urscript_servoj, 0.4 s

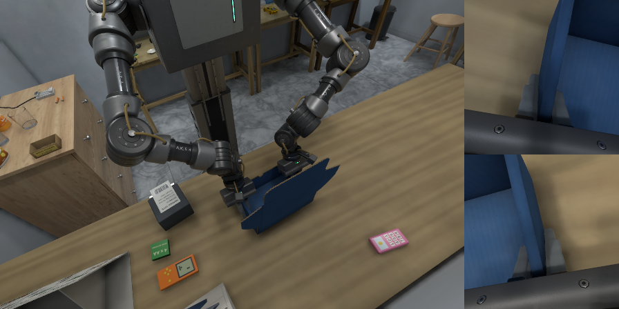R joints 64 17 -113 87 -43 -47 149, 514 -121 20, 44 1 -90, 3 -100 0, 10. L joints 57 17 -102 86 -51 -52 149, 506 109 21, 43 2 -90, 4 -100 0, 9. Torso joints 871. Base. Camera 849 -245 762, -62 20 -76, 43 89 -11
servoj([1.1124, 0.2972, -1.9782, 1.5256, -0.7493, -0.8158, 2.5944]) # right
rq_move(232) # right
servoj([1.0010, 0.2906, -1.7745, 1.5018, -0.8913, -0.9140, 2.5941]) # left
rq_move(233) # left
set_torso([0.871])
set_base([0.000, 0.000, 0.0000])

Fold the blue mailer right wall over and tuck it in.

servoj([1.0938, 0.2889, -1.9967, 1.4954, -0.7041, -0.8318, 2.5707]) # right
rq_move(236) # right
servoj([1.0040, 0.2994, -1.7934, 1.5159, -0.8540, -0.9249, 2.5686]) # left
rq_move(235) # left
set_torso([0.869])
set_base([0.000, 0.000, 0.0001])
